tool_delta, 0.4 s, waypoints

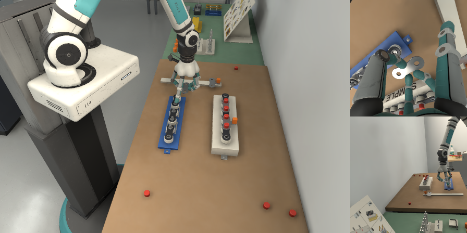R 48 691 916, 0 100 1, 99 0 -13, 23, tips 0 -20 133, 98 -32 141, 11 16 132, -11 16 132, -97 -32 142. Base. Camera 1620, 0 69 72, 100 0 0

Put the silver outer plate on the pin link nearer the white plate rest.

R422466503501499501485t500505497i502499499m499497498r500496499l497499498 B500500500
